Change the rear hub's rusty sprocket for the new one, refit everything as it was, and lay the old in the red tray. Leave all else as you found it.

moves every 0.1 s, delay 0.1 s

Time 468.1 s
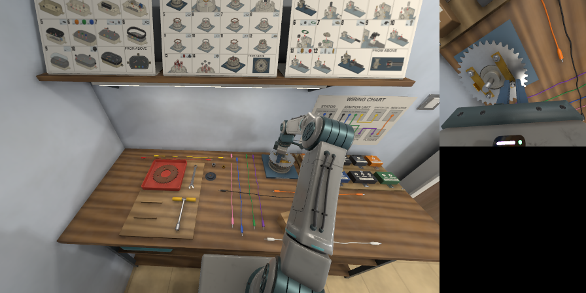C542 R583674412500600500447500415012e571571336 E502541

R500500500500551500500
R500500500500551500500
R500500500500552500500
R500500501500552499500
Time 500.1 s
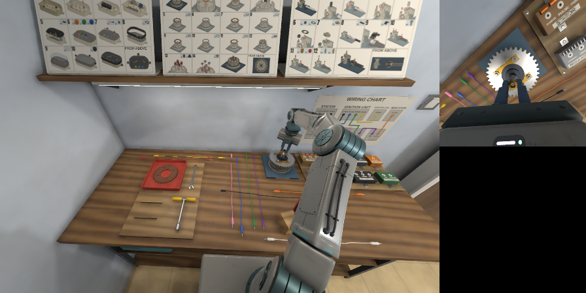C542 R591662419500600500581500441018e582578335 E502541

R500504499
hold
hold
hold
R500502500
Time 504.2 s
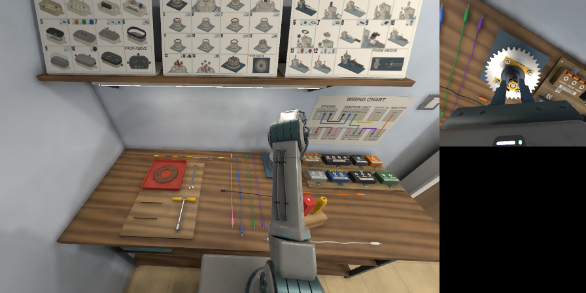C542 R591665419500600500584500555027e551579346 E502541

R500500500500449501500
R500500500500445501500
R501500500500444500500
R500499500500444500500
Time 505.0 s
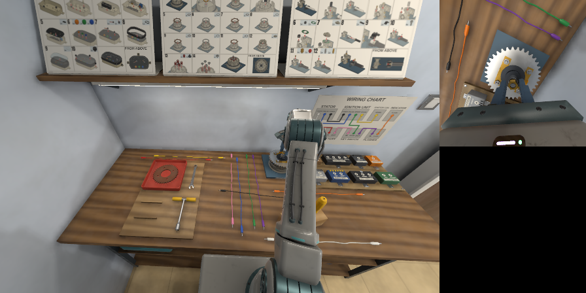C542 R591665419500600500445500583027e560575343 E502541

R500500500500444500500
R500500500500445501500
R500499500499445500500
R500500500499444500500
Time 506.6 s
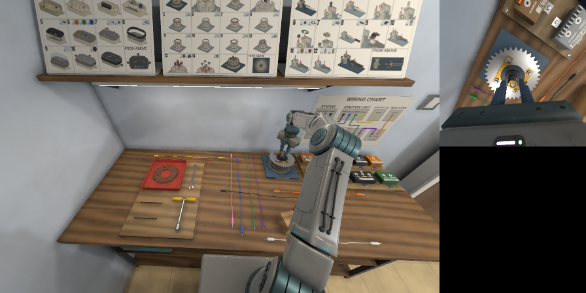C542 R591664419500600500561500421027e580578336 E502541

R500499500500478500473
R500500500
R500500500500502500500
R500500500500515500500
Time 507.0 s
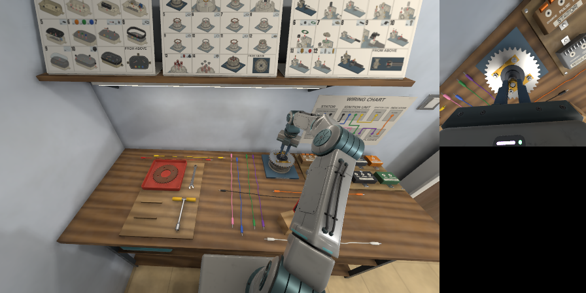C542 R591664419500600500579500439018e582579335 E502541

R500500500500527500500
R500500500500541500500
R500500500500551500500
R500500500500555499500
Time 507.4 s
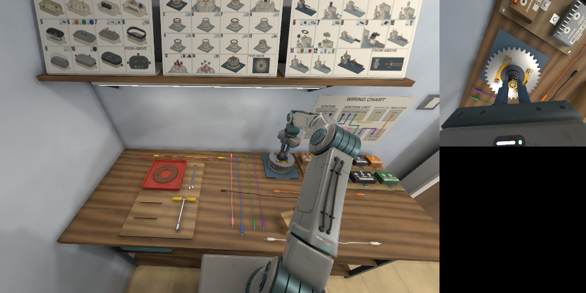C542 R591664419500600500543500410018e579578336 E502541

R500500500500556499500
R500500500500556500500
R500500499500555500500
R500500499500555499500
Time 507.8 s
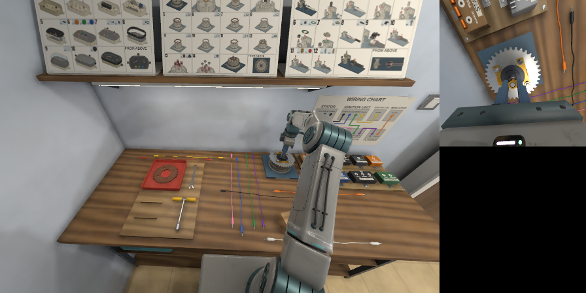C542 R591664419500600500463500407018e574576338 E502541

R500500499500556499500
R500500499500556500500
R500500499500556500500
R500500499500556499500
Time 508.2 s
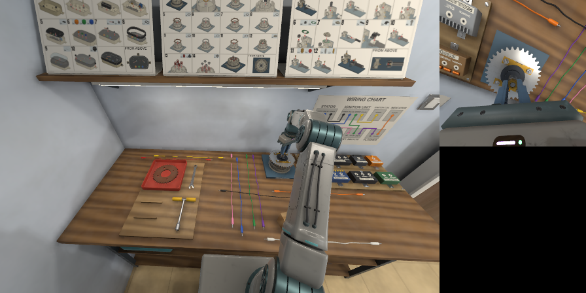C542 R591665419500600500407500464018e569575339 E502541

R500500499500556499500
R500500499500556500500
R500500499500556500500
R500500499500556499500
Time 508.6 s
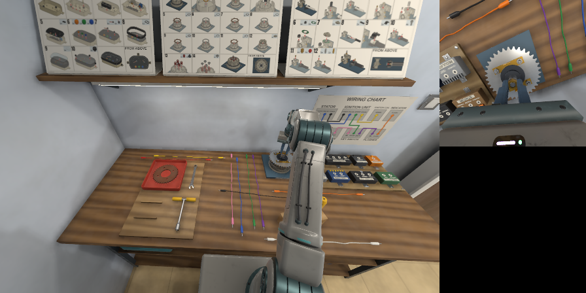C542 R591665419500600500411500545018e564575341 E502541

R500500499500556499500
R499500499500556500500
R499500499500555500500
R499500499500555500500
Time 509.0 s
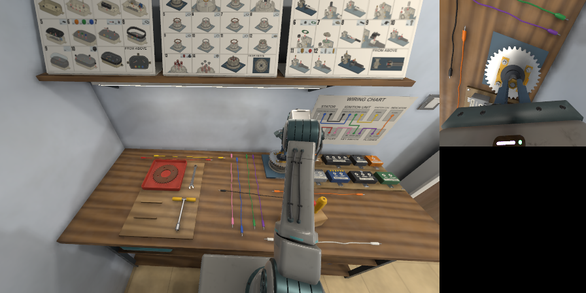C542 R591665419500600500473500596018e559576343 E502541

R500500499500556499500
R500500500500556499500
R500500500500556500500
R500500500500556500500
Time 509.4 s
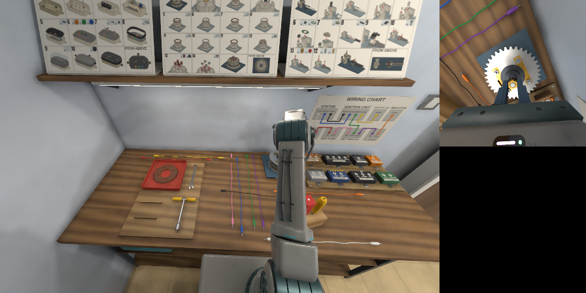C542 R591665419500600500543500590018e554577345 E502541

R500500500500552499500
R500500500500533499500
hold
hold
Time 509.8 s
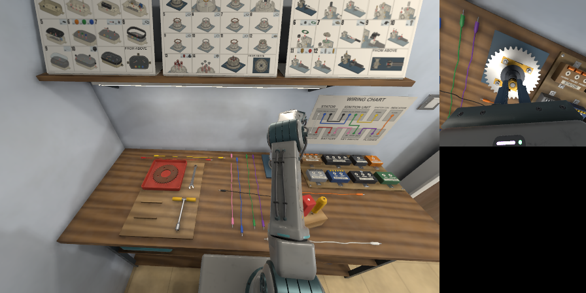C542 R591665419500600500591500541018e550579347 E502541

R500500500500500500500
R500500500500500500510
R500500500500498500509
R500500500500494500500
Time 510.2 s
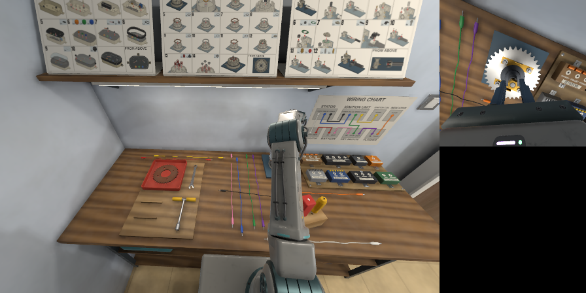C542 R591665419500600500591500541028e550579347 E502541

R500500500500484500500
R500500500500473500500
R500500500500460500500
R500500500500449500500
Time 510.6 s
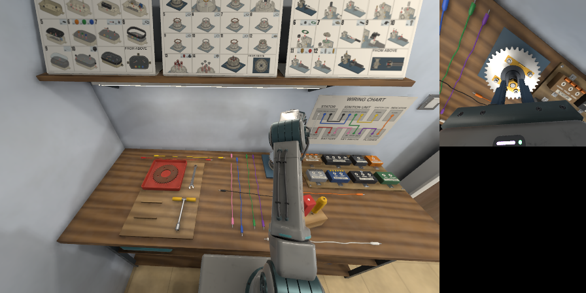C542 R591665419500600500580500560027e551579346 E502541

R500500499500445500500
R500500499500444501500
R500499500500444501500
R500499501500444500500
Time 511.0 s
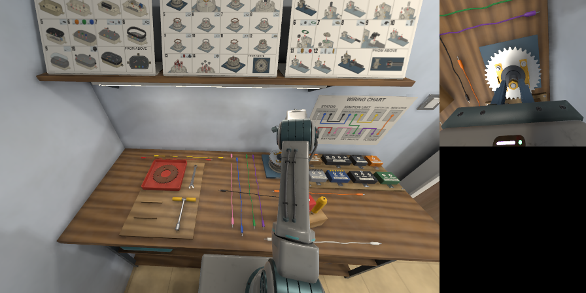C542 R591665419500600500504500600027e556577344 E502541

R500500500500444500500
R500500500499444500500
R500500500499444500500
R500500500500444500500
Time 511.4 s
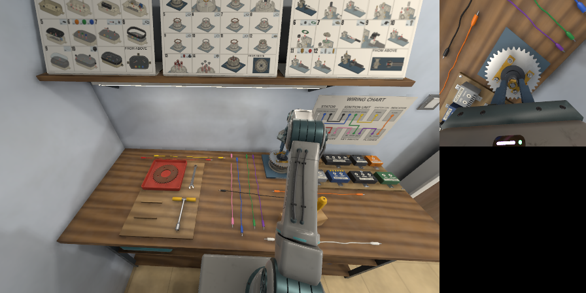C542 R591665419500600500437500577027e561575342 E502541

R500500499500445500500
R500500500500445500500
R500500500499444500500
R500500500499444500500
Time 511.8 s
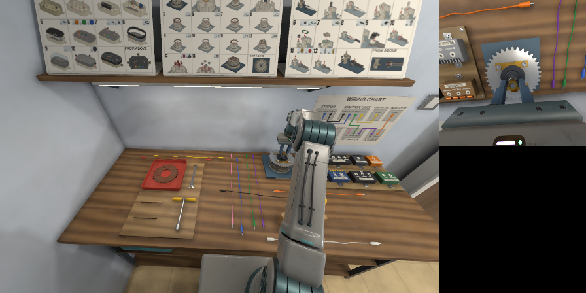C542 R591665419500600500400500496027e566575341 E502541

R500500500500444501500
R500500500500444501500
R500500500500444500500
R500500500500444500500
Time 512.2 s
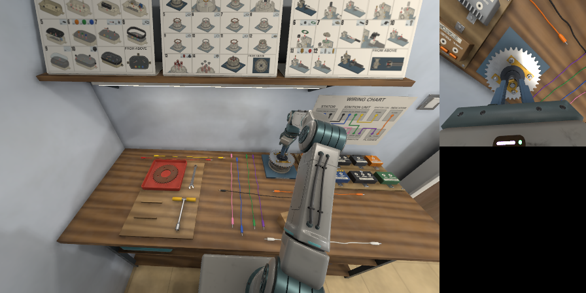C542 R591665419500600500428500430027e571576339 E502541

R500500499499444500500
R500500500499445500500
R499500500500445500500
R500500500500446500500
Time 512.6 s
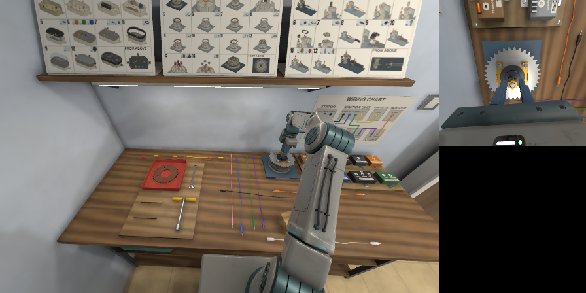C542 R591665419500600500513500401027e576577337 E502541

R500500500500453500500
R500500500500462500500
R500500500500470501500
R500499500500478501473
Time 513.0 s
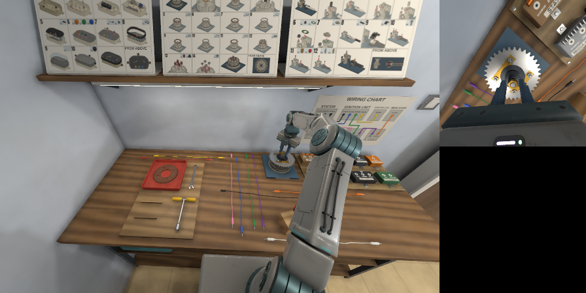C542 R591665419500600500570500429027e580578336 E502541

R500500500500490500500
R500500500500502499500
R500500500500515500500
R500500500500527500500e498499501
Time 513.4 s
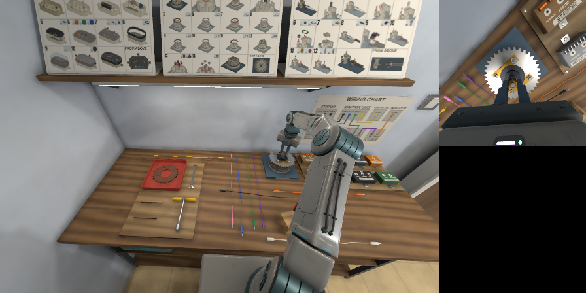C542 R591665419500600500577500436018e581579336 E502541

R500500500500541500500
R500500500500551500500
R500500500500555499500
R500500500500555499500
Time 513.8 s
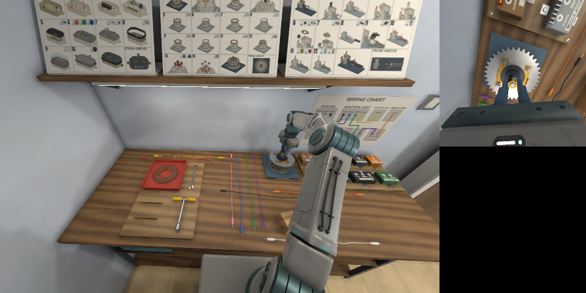C542 R591665419500600500523500403018e579578337 E502541

R500500500500556500500
R500500499500556500500
R500500499500556499500
R500500499500556499500
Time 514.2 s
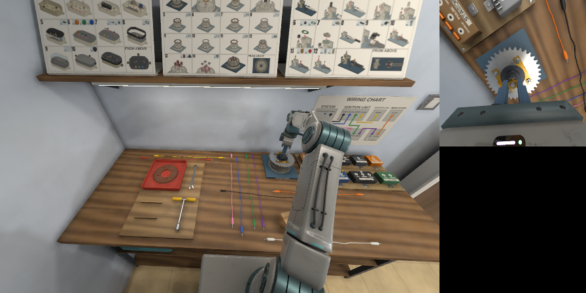C542 R591665419500600500453500412018e574576338 E502541

R500500499500556499500
R500500499500556500500
R500500499500556500500
R500500499500555499500
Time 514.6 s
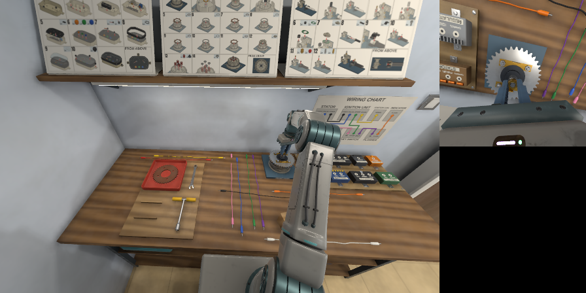C542 R591665419500600500401500485018e569576340 E502541

R500500499500555499500
R500500499500556500500
R500500499500556500500
R500500499500556499500
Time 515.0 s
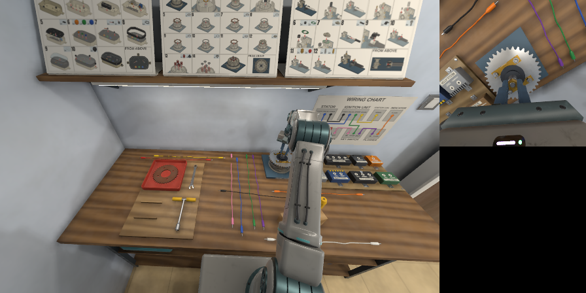C542 R591665419500600500422500562018e563576342 E502541

R500500499500556499500
R499500499500556500500
R499500499500556500500
R500500499500556499500
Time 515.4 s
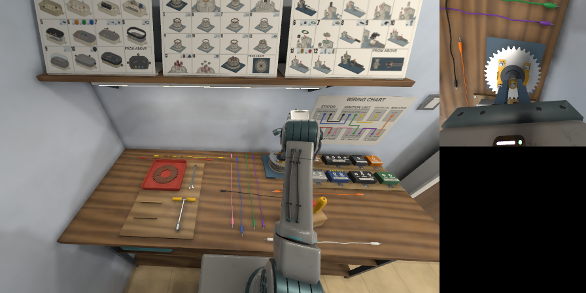C542 R591665419500600500493500600018e558576343 E502541

R500500500500556499500
R500500500500556499500
R500500500501555499500
R500500500501552499500
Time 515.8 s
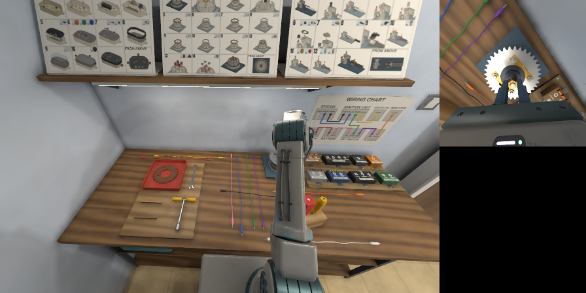C542 R591665419500600500561500579018e553578346 E502541

R500500500500533500500
R500500500500512500500
hold
hold
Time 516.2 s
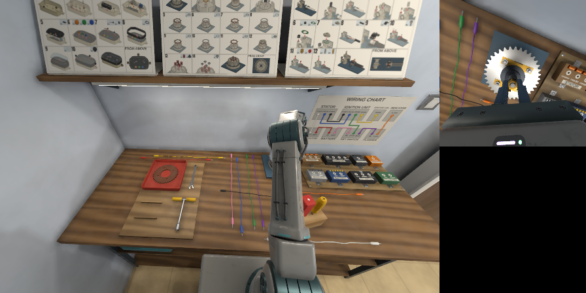C542 R591665419500600500591500540018e550579347 E502541

R500500500500498500510
R500500500500494500509
R500500500500484500500
R500500500500473500500
R500500500500459500500
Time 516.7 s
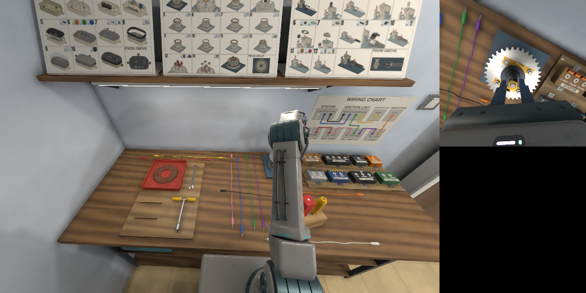C542 R591666419500600500586500550027e551579346 E502541

R500500500500449500500
R500499500500445500500
R500500500500444500500
R500500500500444500500
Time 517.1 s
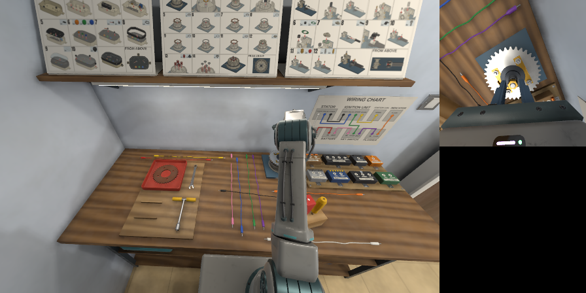C542 R591665419500600500534500594027e555577345 E502541

R500500500499444500500
R500499500499444500500
R500500500500445501500
R500500499500445501500
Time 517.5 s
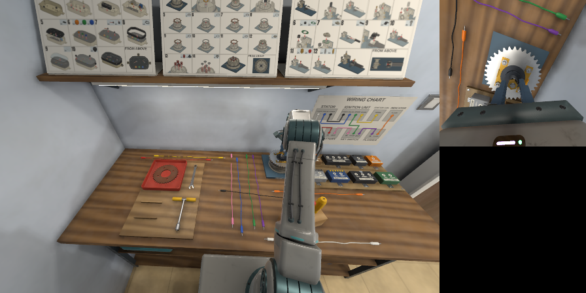C542 R591665419501600500454500589027e560576343 E502541

R500500499500444500500
R500500500500444500500
R500500500499444500500
R500500500499444500500
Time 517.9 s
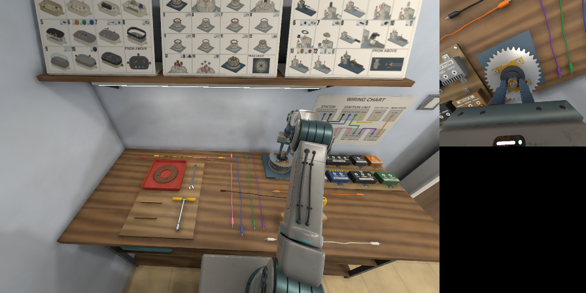C542 R591665419500600500403500526027e565575341 E502541

R500500500500444500500
R500500500500444500500
R500500500500444500500
R500500500499445500500
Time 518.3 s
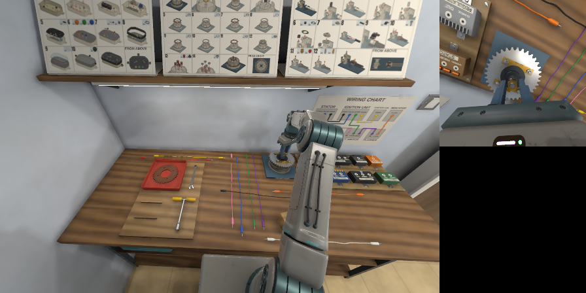C542 R591665419500600500416500446027e570576339 E502541

R500500500499445500500
R500500500500444501500
R500500499500444501500
R500499499500444500500
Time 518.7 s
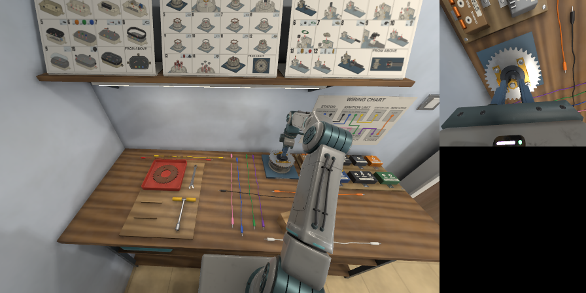C542 R591665419500600500482500402027e576577338 E502541

R499500500500446500500
R500500500500453500500
R500500500500462500500
R500500500500471500500
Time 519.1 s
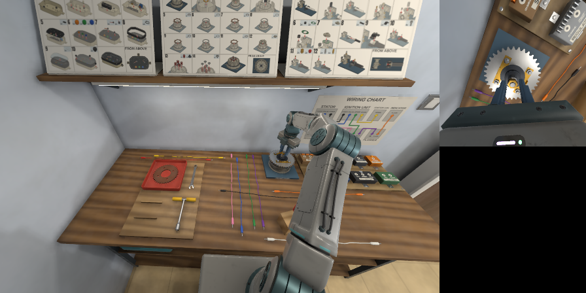C542 R591665419500600500550500413027e580578336 E502541

R500500500500478500473
hold
R500500500500502500500
R500500500500516500500
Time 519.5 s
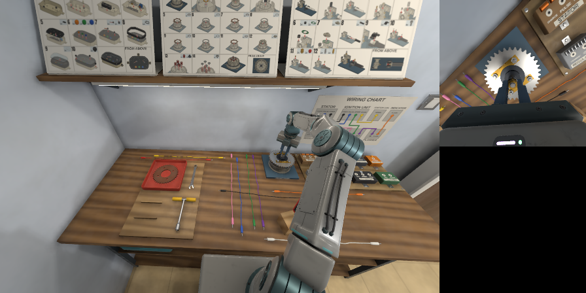C542 R591665419500600500580500440018e582579335 E502541

R500500500500527500500
R500500500500540500500
R500500500500551500500
R500500500500555500500
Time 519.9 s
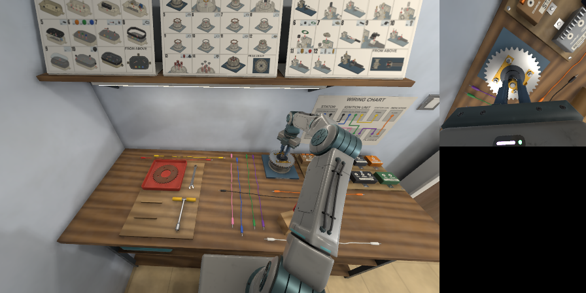C542 R591665419500600500552500414018e580578336 E502541

R500500500500556500500
R500500500500556500500
R500500500500556499500
R500500499500556499500
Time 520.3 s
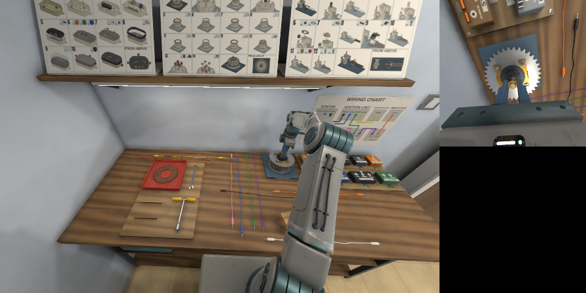C542 R591665419500600500472500404018e575577338 E502541

R500500499500555500500
R500500499500555500500
R500500499500556499500
R500500499500556499500
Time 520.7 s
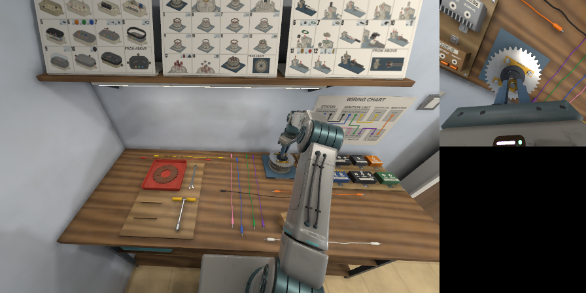C542 R591666419500600500411500455018e569576340 E502541

R500500499500556499500
R500500499500556500500
R500500499500556500500
R500500499500556500500
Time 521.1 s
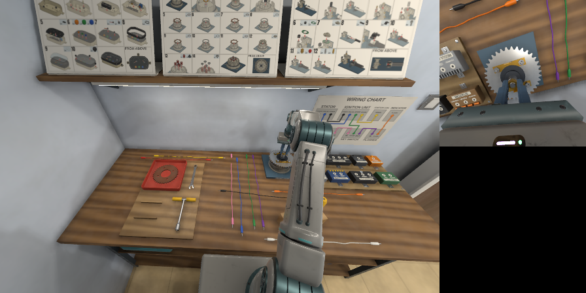C542 R591666419500600500407500536018e564576341 E502541

R500500499500556499500
R500500499500556499500
R499500499500555499500
R499500499500555500500
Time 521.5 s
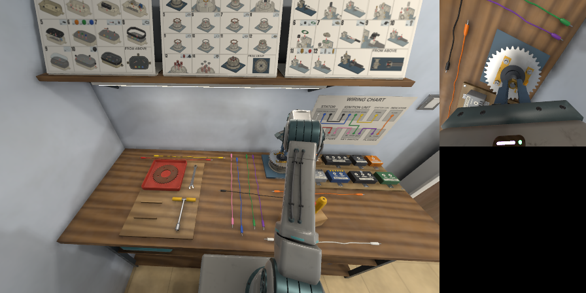C542 R591666419500600500463500593018e559576343 E502541

R499500499500556500500
R499500500500556500500
R500500500500556500500
R500500500500556499500
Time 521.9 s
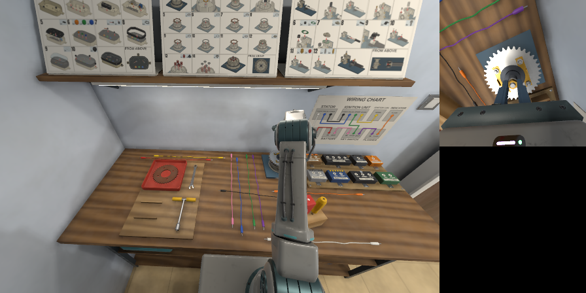C542 R591666419500600500543500590018e554578345 E502541

R500500500500552499500
R500500500500533499500
hold
hold
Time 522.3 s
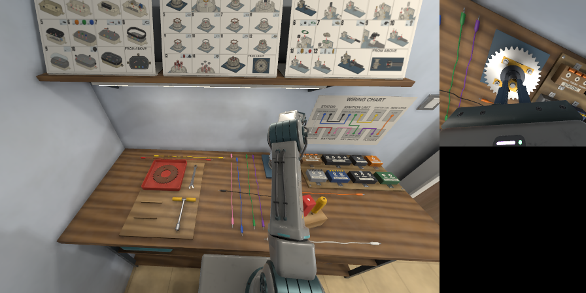C542 R591666419500600500591500542018e550580347 E502541

hold
R500500500500498500510
R500500500500494500509
R500500500500484500500
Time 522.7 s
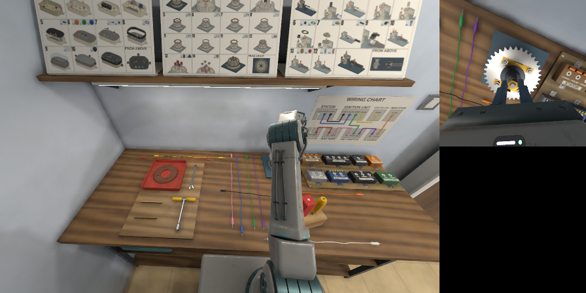C542 R591666419500600500591500542028e550580347 E502541

R500500500500473500500
R500500500500460500500
R500499500500449500500
R500499500500445500500
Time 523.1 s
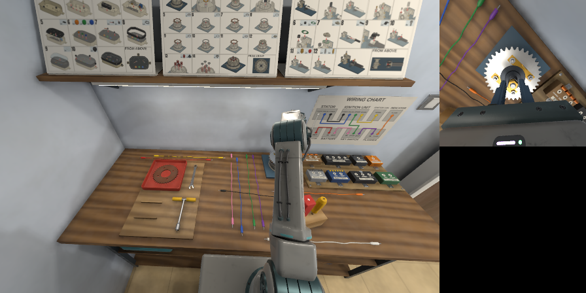C542 R591666419500600500569500573027e552579346 E502541

R500500500500444500500
R500500500500444501500
R500500500499444501500
R501499500500444500500
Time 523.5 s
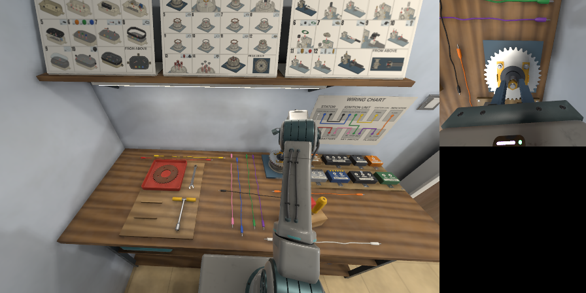C542 R591666419500600500493500600027e557577344 E502541

R500500500500444500500
R499500499500445500500
R500500499499445500500
R500500500499444500500
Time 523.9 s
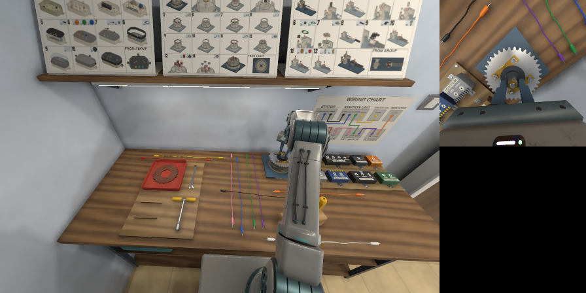C542 R591666419500600500416500555027e562576342 E502541

R500500500500444500500
R500500500500444500500
R500500500499444500500
R500500500499444501500
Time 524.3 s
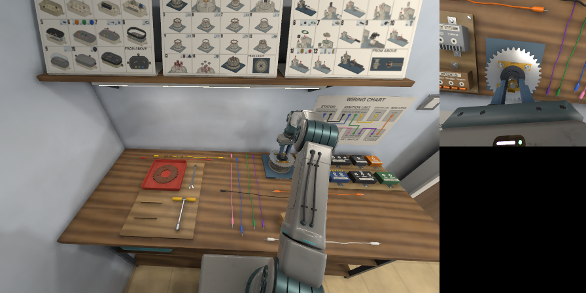C542 R591666419501600500401501485027e567575340 E502541

R500500500500444501500
R500500500500444500500
R500500500500444500500
R500500500500445500500
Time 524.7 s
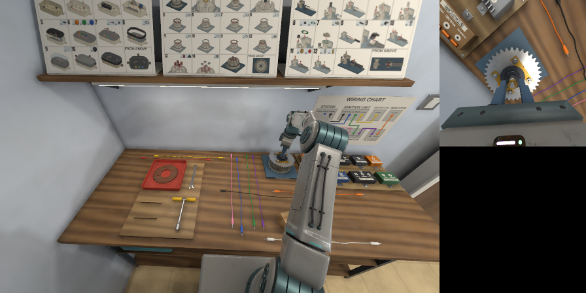C542 R591666419500600500453500412027e573576339 E502541

R500500500500445500500
R499500500500444500500
R500500500499445500500
R500500499499453500500
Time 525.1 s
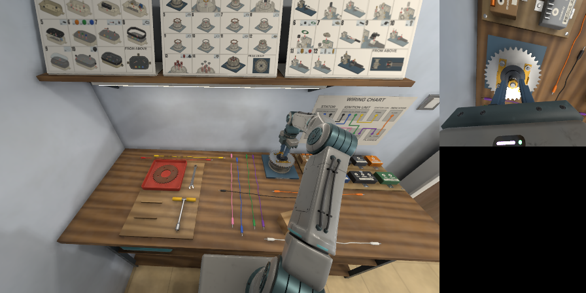C542 R591666419500600500533500406027e578577337 E502541

R500500500500463501500
R500499500500471501500
R500500500500478500473
R500500500
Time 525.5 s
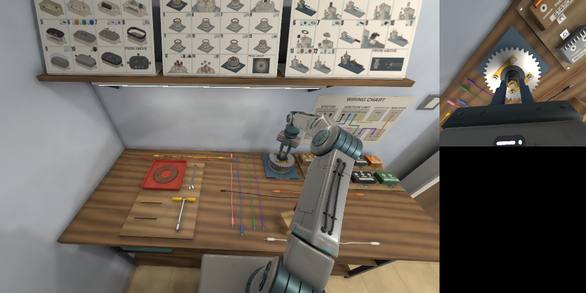C542 R591666419500600500576500435024e581579336 E502541

R500500500500501500500
R500500500500515500500
R500500500500527500500
R500500500500539500500
